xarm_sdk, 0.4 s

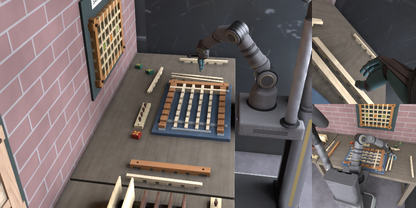R 396 -322 57, 0 1 -100, 1 -100 -1, 23, tips 13 21 104, 18 56 105, 3 57 105. Base. Camera 275 1659 1072, 17 -83 -54, -98 -18 -2
arm.set_servo_cartesian([395.9, -322.1, 56.7, -179.7, 0.3, 0.5])
arm.set_gripper_position(238)
arm.move_thumb(12.9, 21.3, 104.2)
arm.move_index(18.1, 56.3, 105.1)
arm.move_middle(3.3, 56.7, 104.8)
base.move(0.0, 0.0, 0.0)

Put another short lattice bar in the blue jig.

arm.set_servo_cartesian([393.5, -442.2, 56.2, -180.1, 0.1, 1.0])
arm.set_gripper_position(132)
arm.move_thumb(12.3, 22.5, 105.0)
arm.move_index(17.5, 55.6, 105.3)
arm.move_middle(3.3, 56.0, 105.5)
